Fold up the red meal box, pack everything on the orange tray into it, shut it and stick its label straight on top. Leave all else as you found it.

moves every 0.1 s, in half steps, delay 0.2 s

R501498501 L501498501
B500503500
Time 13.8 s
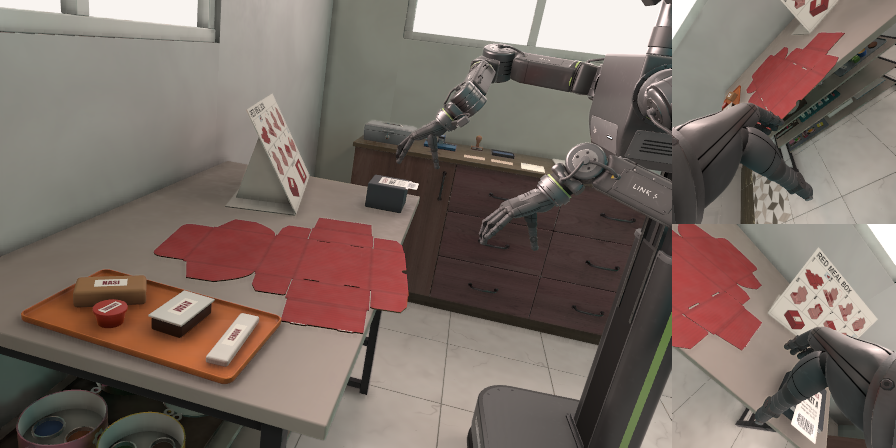C521 R566572581500600500402500518081t513490603i518589604m503590605r489590602l476588586e623505642 L599586485500600500598500482081t513510603i518411604m503410605r489410602l476412586e682555437

B501510499
B503519497
B504528495
B505537494
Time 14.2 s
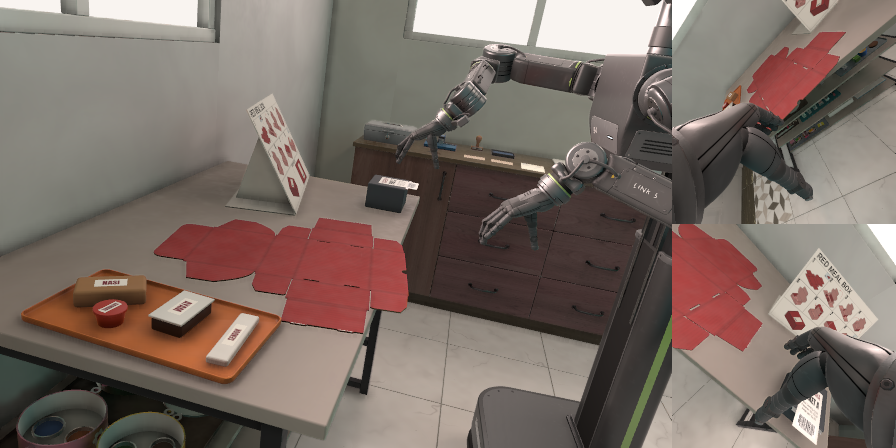C521 R565572580500600500402500518081t513490603i518589604m503590605r489590602l476588586e623505640 L598585483500600499598500482081t513510603i518411604m503410605r489410602l476412586e681555435

B506545493
B507551492
L503500497 B507555491
B508559491
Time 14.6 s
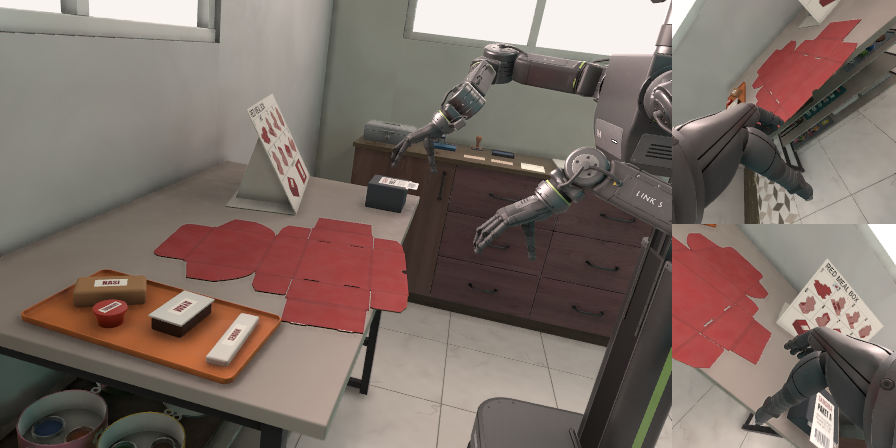C521 R560572565500600500402500520081t513490603i518589604m503590605r489590602l476588586e620505626 L591586468500600500598500480081t513510603i518411604m503410605r489410602l476412586e674555421

R503500500 B508561491
B508561491
B508559491
B508557491
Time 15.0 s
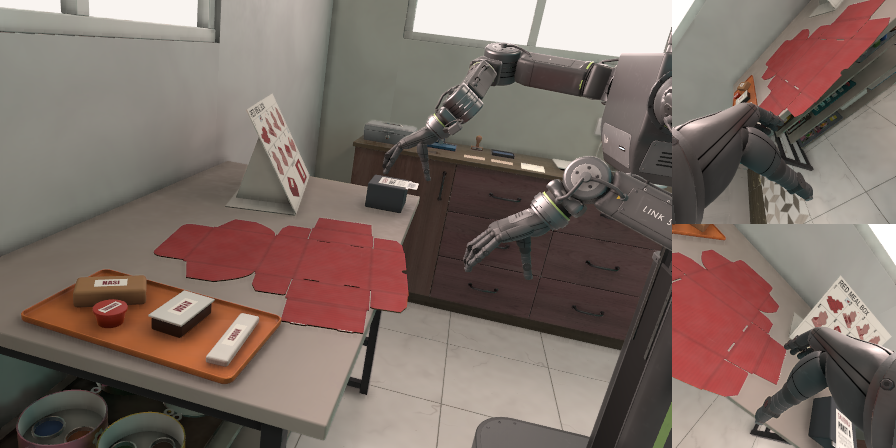C521 R553572544500600500403500523081t513490603i518589604m503590605r489590602l476588586e614505604 L581586446500600500597500477081t513510603i518411604m503410605r489410602l476412586e663555397

B507553491
B506547492
B505540494
B505532495
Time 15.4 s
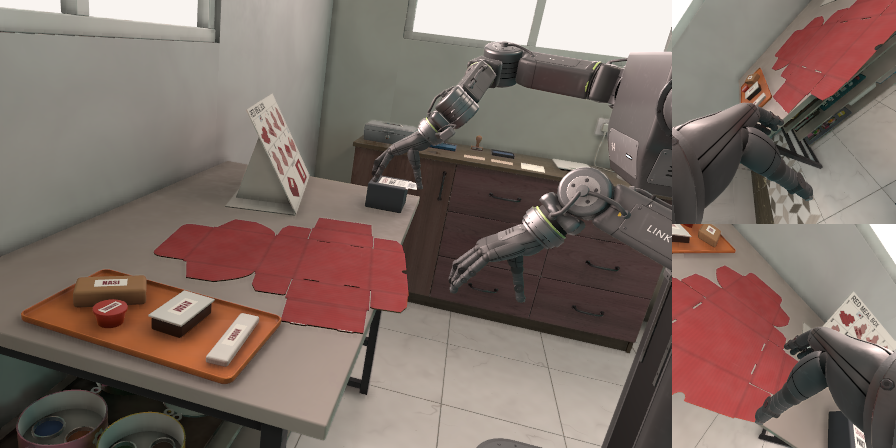C521 R545572524500600500403500526081t513490603i518589604m503590605r489590602l476588586e607505582 L570586425500600500597500474081t513510603i518411604m503410605r489410602l476412586e651555374

R504498504 B503524496
B502515498
hold
hold
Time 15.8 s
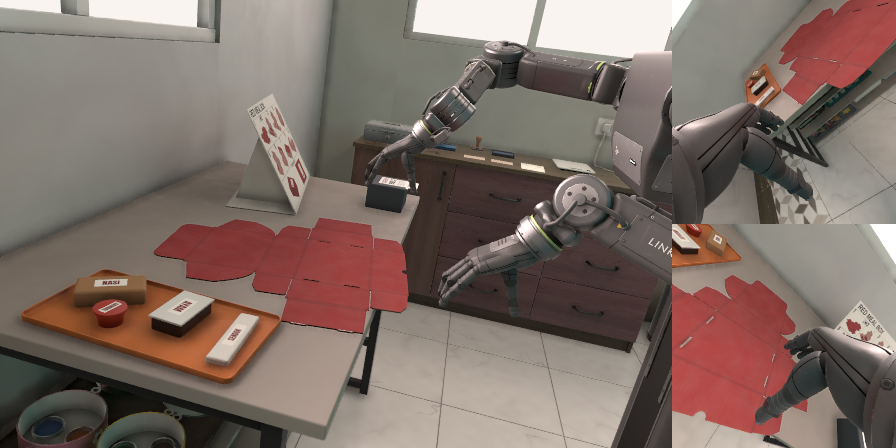C521 R540572514500600500404500527081t513490603i518589604m503590605r489590602l476588586e604505570 L564586414500600500596500473081t513510603i518411604m503410605r489410602l476412586e643555360

hold
hold
hold
hold
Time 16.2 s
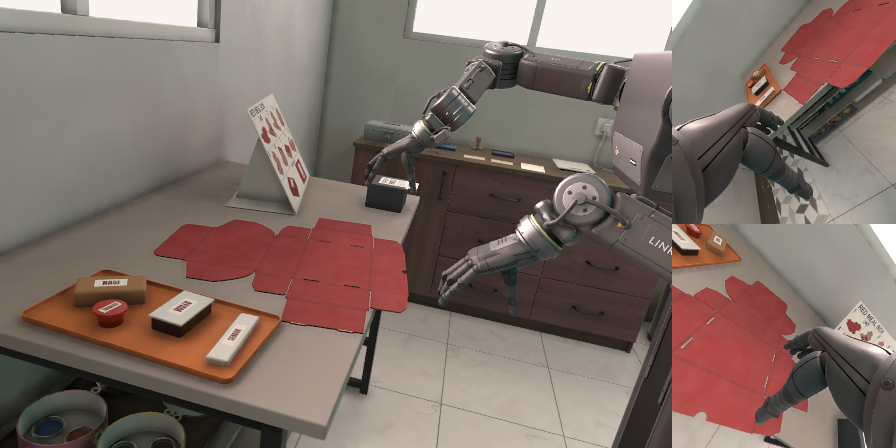C521 R541572514500600500404500527081t513490603i518589604m503590605r489590602l476588586e603505568 L564585415500600500596500473081t513510603i518411604m503410605r489410602l476412586e642555359

hold
hold
hold
R503504503 L501504501
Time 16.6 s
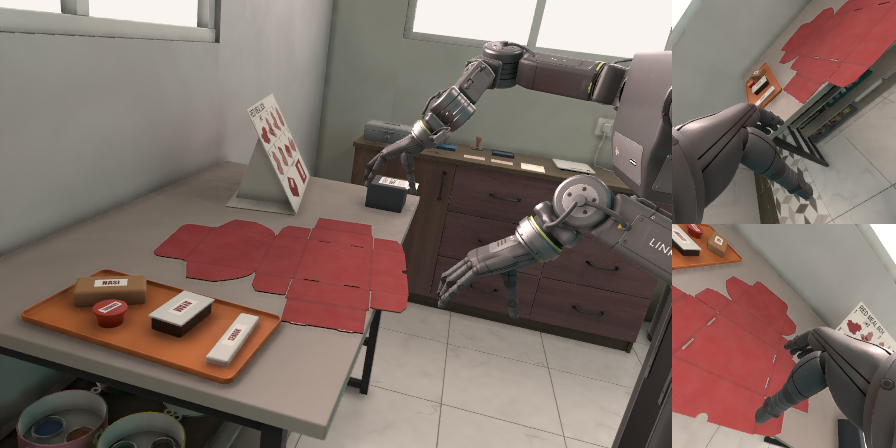C521 R540572513500600500404500527081t513490603i518589604m503590605r489590602l476588586e603505568 L564586414500600500596500473081t513510603i518411604m503410605r489410602l476412586e643555359

R503518500e499520499 L503518500e497518500
R503536500e499538499 L503536500e497538500
R503552500e499554499 L503552500e499554501
R501558501e499558499 L501558501e500558503
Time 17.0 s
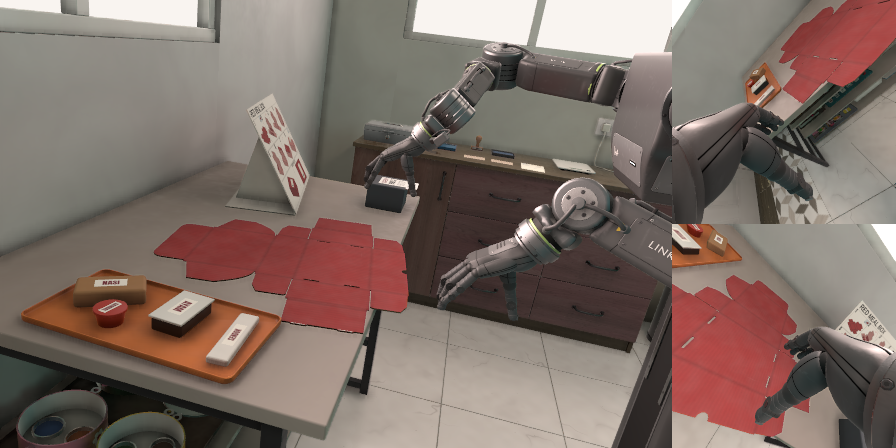C521 R540574513500600500404500527081t513490603i518589604m503590605r489590602l476588586e603506568 L564588414500600500596500473081t513510603i518411604m503410605r489410602l476412586e643556359

R501560501e499558499 L501558501e500556503
R501550501e500552500 L501550501e497552500
R501532501e501540501 L503532500e494542497
Le494524497
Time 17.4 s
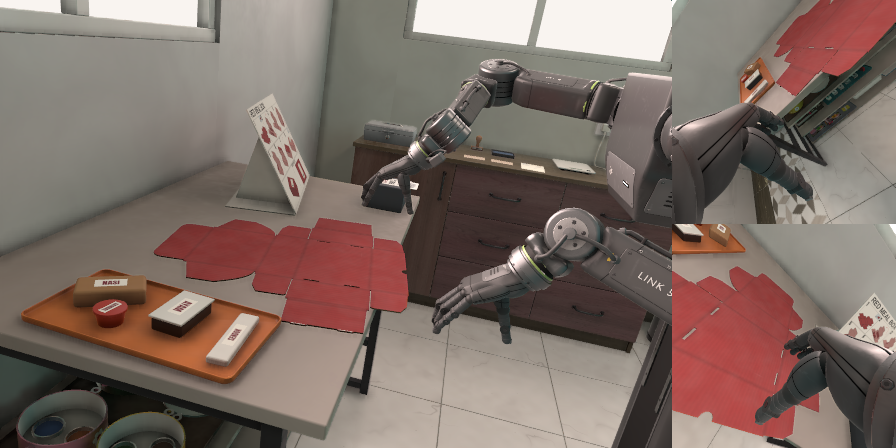C521 R540584513500600500404500527081t513490603i518589604m503590605r489590602l476588586e603515568 L564598414500600500596500473081t513510603i518411604m503410605r489410602l476412586e643565359

hold
hold
L501500501
hold
hold
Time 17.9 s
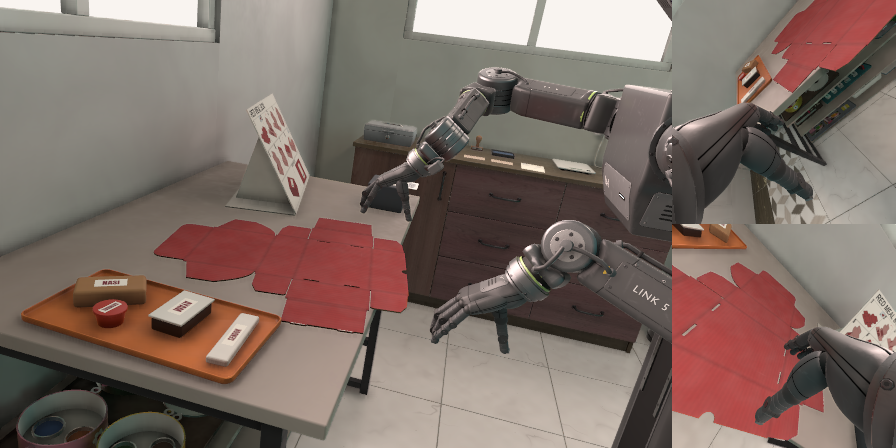C521 R540587513500600500404500527081t513490603i518589604m503590605r489590602l476588586e603520568 L564601414500600500596500473081t513510603i518411604m503410605r489410602l476412586e643571359

hold
L502500504
L496502510503502500500
L489506520506502497500
L481510532508504497500
L473512543510506496500e454526520
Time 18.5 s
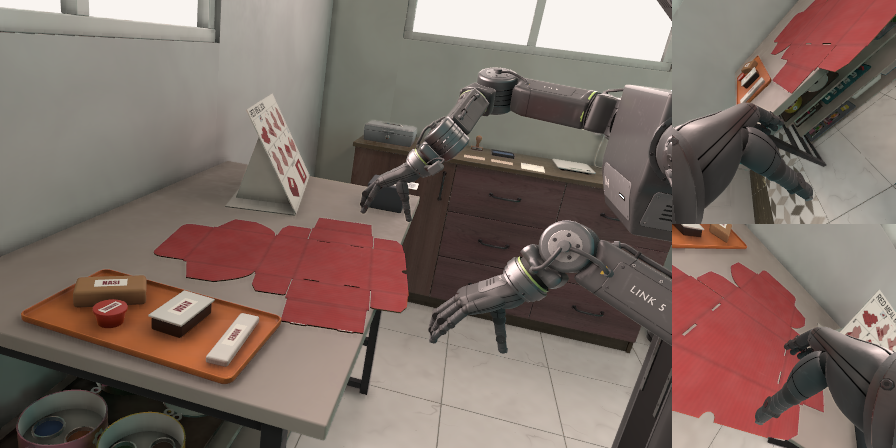C521 R540587513500600500404500527081t513490603i518589604m503590605r489590602l476588586e603520568 L564601415501600501596500472081t513510603i518411604m503410605r489410602l476412586e642571359

L466512556513510495500
L459512569514514494500
L453510579514516494500
L447508588511518494500e402520539
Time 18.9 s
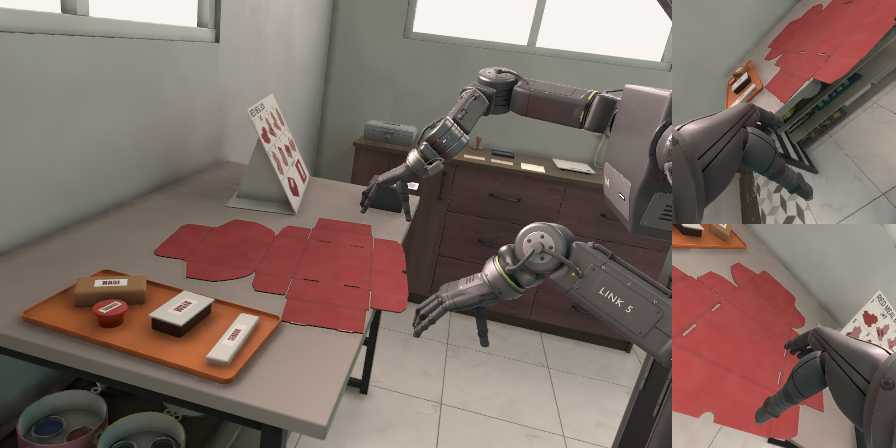C521 R540587513500600500404500527081t513490603i518589604m503590605r489590602l476588586e603520568 L559604423504600507595498468081t513510603i518411604m503410605r489410602l476412586e635574362

L442502593508520494500e391510540
L439496596506522494500e382498543
L436490594503524497500e380486546
L436484588497524497500e380472546
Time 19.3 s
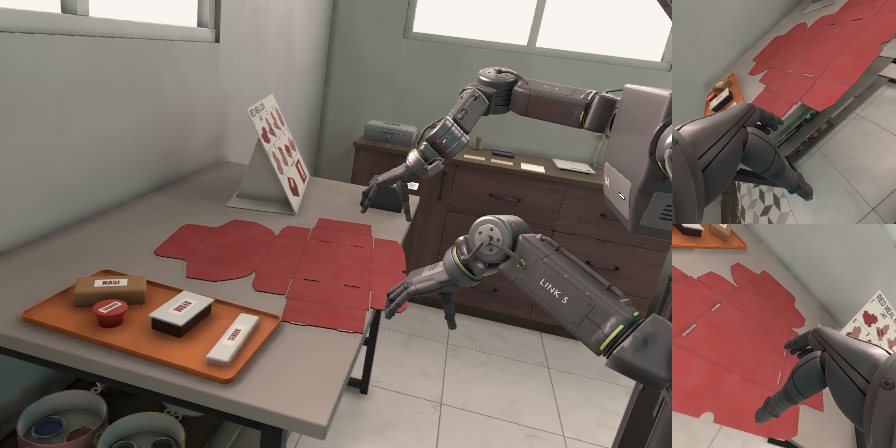C521 R540587513500600500404500527081t513490603i518589604m503590605r489590602l476588586e603520568 L549605438509599512591496458081t513510603i518411604m503410605r489410602l476412586e619578368

L431478578492522500500e380456546
L430472565487518502500e384442544
L426466551483516503500e391432542
L423460535480512506500e401422538
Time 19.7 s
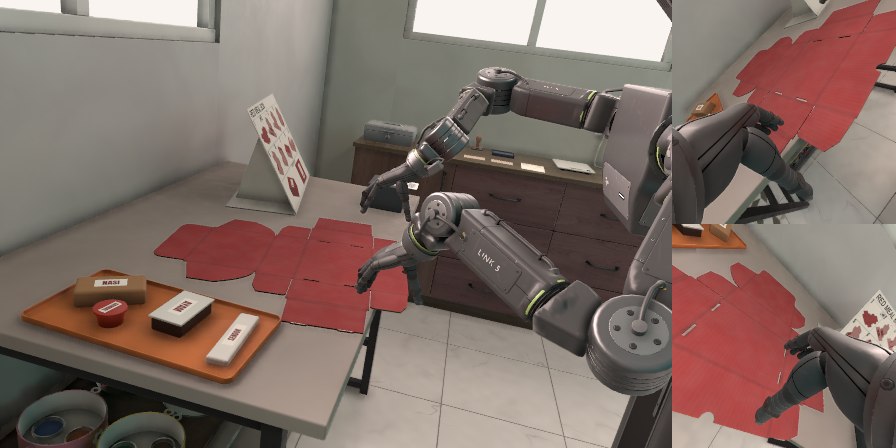C521 R540587513500600500404500527081t513490603i518589604m503590605r489590602l476588586e603520568 L537603453513599508584493446081t513510603i518411604m503410605r489410602l476412586e598575376

L423456518478508509500e413414533
L422450503476502511500e426410529
L423446491476498511500e438410524
L427444481478496512500e450416521
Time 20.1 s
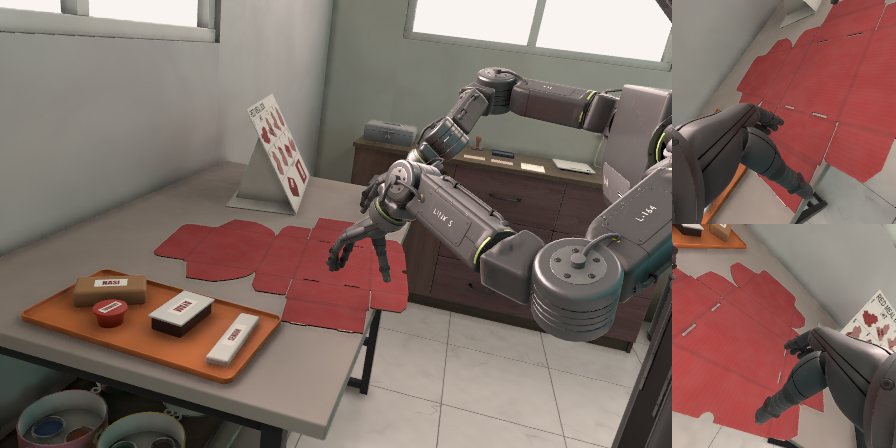C521 R540587513500600500404500527081t513490603i518589604m503590605r489590602l476588586e603520568 L524597458510599494580489441081t513510603i518411604m503410605r489410602l476412586e580562383

L433446475480494512500e461420515
L443448473482494510500e471432513
L454454473486494509500e478444512
L465462478490496507500e485460510
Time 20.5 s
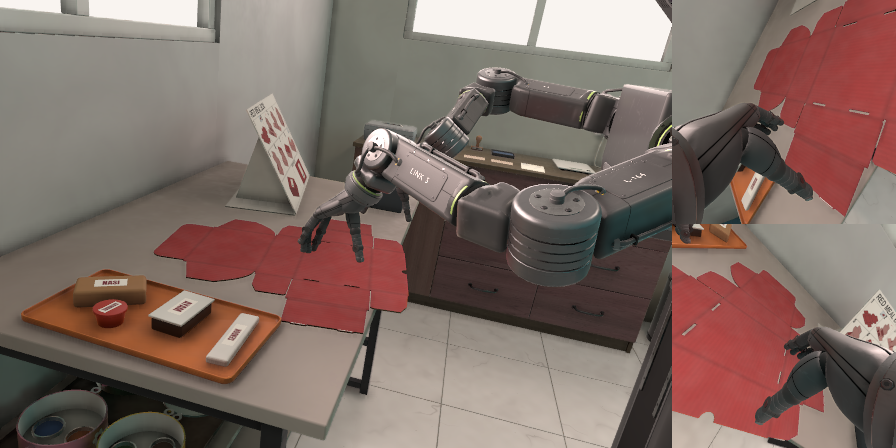C521 R540587513500600500404500527081t513490603i518589604m503590605r489590602l476588586e603520568 L511588455504598482582486445081t513510603i518411604m503410605r489410602l476412586e570547387

L478474485493496504500e492472506
L491484492e493486507
Le496492504
L500496500499500501500
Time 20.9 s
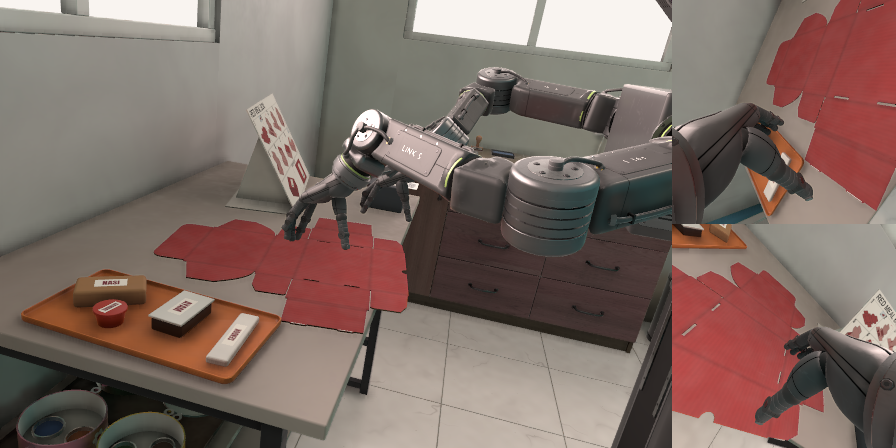C521 R540587513500600500404500527081t513490603i518589604m503590605r489590602l476588586e603520568 L505582451501597476584486448081t513510603i518411604m503410605r489410602l476412586e568539388

L501498501
hold
hold
hold
hold
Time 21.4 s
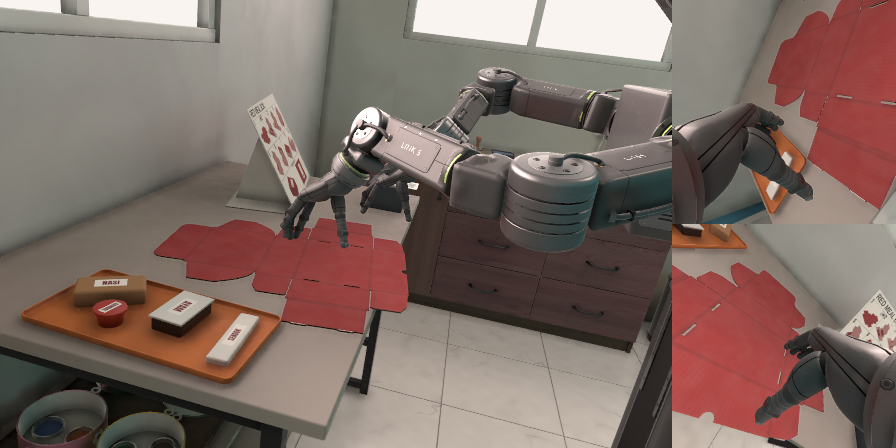C521 R540587513500600500404500527081t513490603i518589604m503590605r489590602l476588586e603520568 L504581451501597475585486449081t513510603i518411604m503410605r489410602l476412586e567537388

L504498501
L506498500
hold
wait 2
R491496524503494497500 L500506500
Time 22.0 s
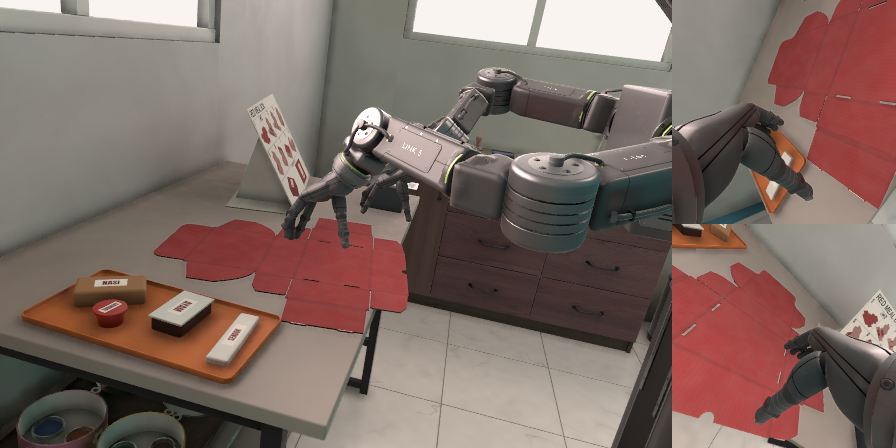C521 R540587513500600500404500527081t513490603i518589604m503590605r489590602l476588586e603520568 L505581451501597475585486449081t513510603i518411604m503410605r489410602l476412586e567538388

R477492550507490496500 L499514501
R464490579510484493500 L497524503
R454488595511480491500 L494530503
R449484606511478491500e517486519 L494534503
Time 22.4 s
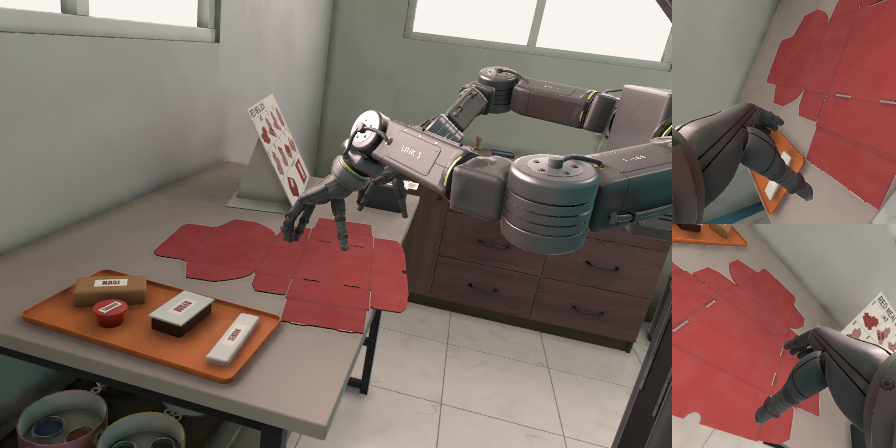C521 R538587518502600503403502523081t513490603i518589604m503590605r489590602l476588586e604520569 L504583450501597475585486449081t513510603i518411604m503410605r489410602l476412586e567538388

R446484609511478491500 L493536502
R446484612514478491500 L494534500
R446486612514476491500 L494536500
R448488607514476491500 L494536500
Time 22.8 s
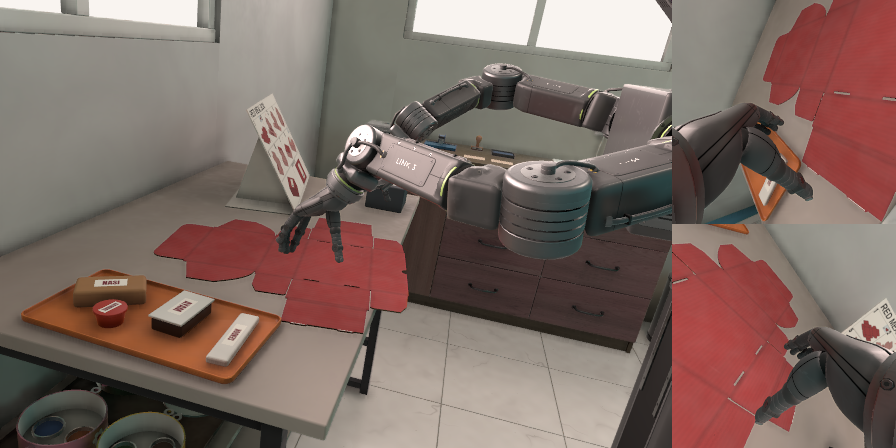C521 R529585536508599510401507511081t513490603i518589604m503590605r489590602l476588586e607517573 L503589451501597475585486449081t513510603i518411604m503410605r489410602l476412586e567540389

R450496599513478493500 L494536500
R457514577511484494500 L493536502
R463534559508488497500 L494536500
R471558533 L494536500
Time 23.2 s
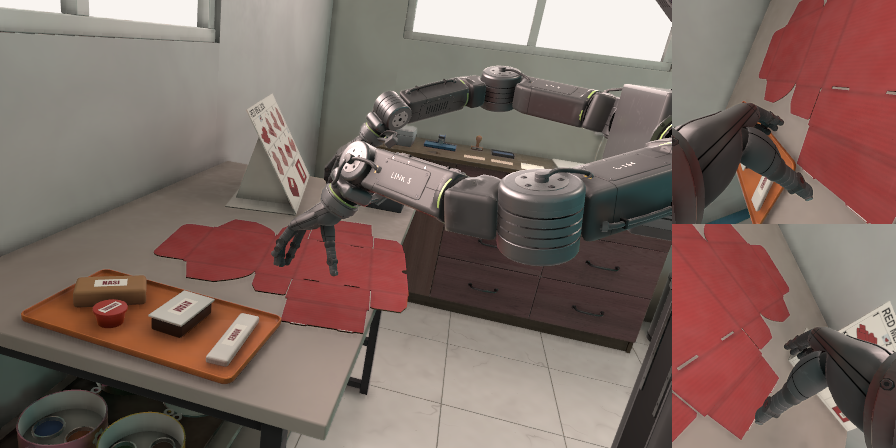C521 R520583555512598518401512498081t513490603i518589604m503590605r489590602l476588586e607519573 L501596451501597475585486449081t513510603i518411604m503410605r489410602l476412586e567543391

R476576516503496500500 L494536500
R479586505e472554457 L494536500
R482586502 L493534502
R484578499 L494530500
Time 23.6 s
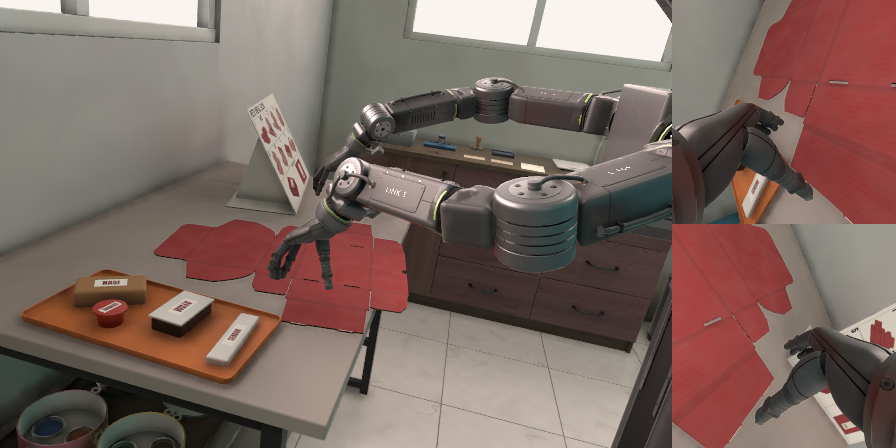C521 R514594561512597521401514494081t513490603i518589604m503590605r489590602l476588586e603526569 L500602451501597475585486449081t513510603i518411604m503410605r489410602l476412586e568546392

R490566499 L497524500
R496542499 L500514500
hold
hold
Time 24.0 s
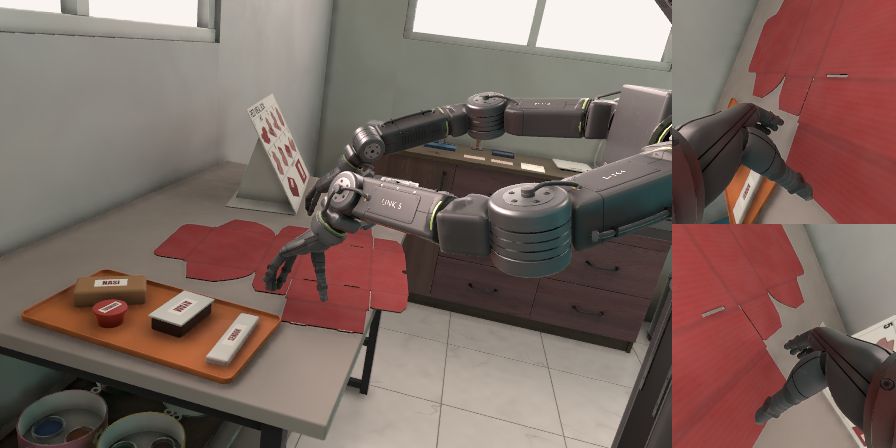C521 R511607562512597521401514494081t513490603i518589604m503590605r489590602l476588586e599535562 L499608451501597475585486449081t513510603i518411604m503410605r489410602l476412586e568549394

hold
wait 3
R504496498
hold
hold
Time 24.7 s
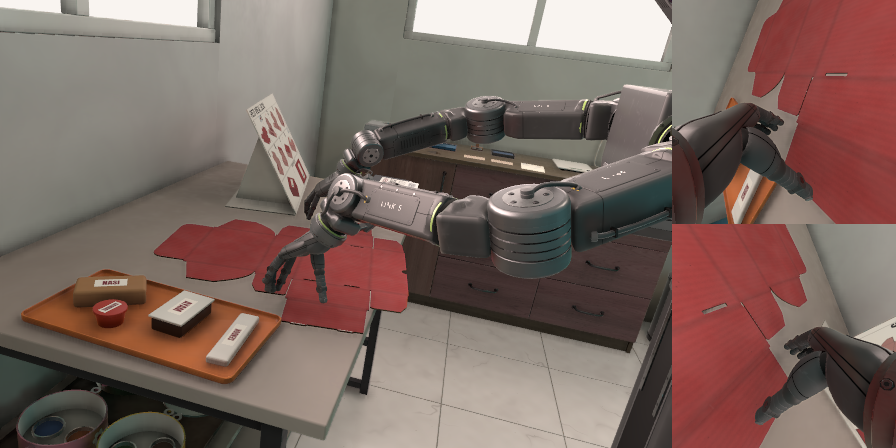C521 R511608562512597521401513494081t513490603i518589604m503590605r489590602l476588586e599537560 L498608451501597475585486449081t513510603i518411604m503410605r489410602l476412586e568549395

hold
R504504498 L500504500
R504510498 L500512500
R503518497 L500520500
R500520497 L501522499
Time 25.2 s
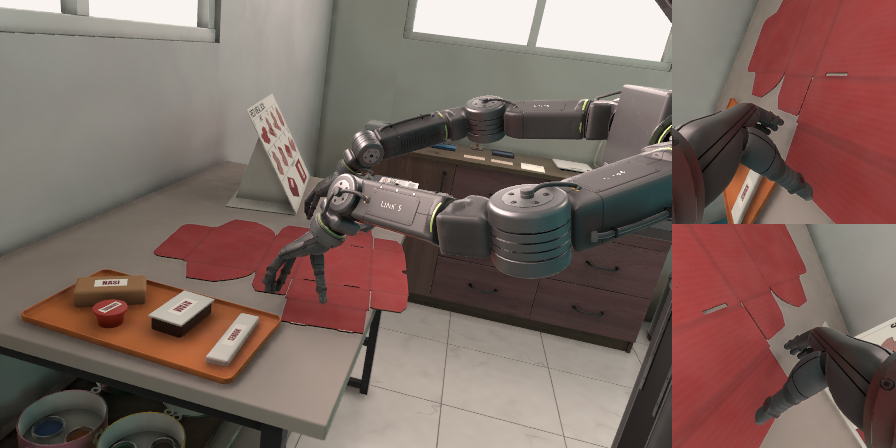C521 R511609562512597522401513494081t513490603i518589604m503590605r489590602l476588586e599537561 L498609451501597475585486449081t513510603i518411604m503410605r489410602l476412586e568549395

R500522497 L500522497
R501518499 L500518497
R501510499 L501512499
R504506498
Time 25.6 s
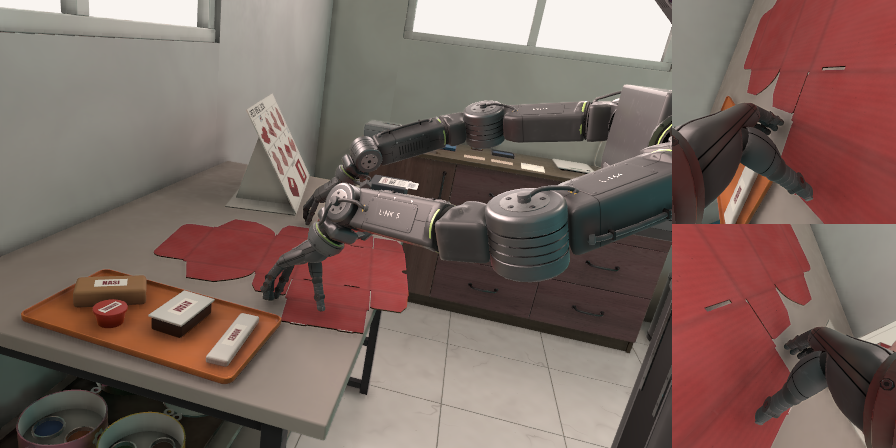C521 R510612561512597521401513494081t513490603i518589604m503590605r489590602l476588586e598539558 L498613451501597475585486449081t513510603i518411604m503410605r489410602l476412586e568551396

L503504500500500500500
L500504500
hold
hold
R514502500500496497500 L507502498499502499500
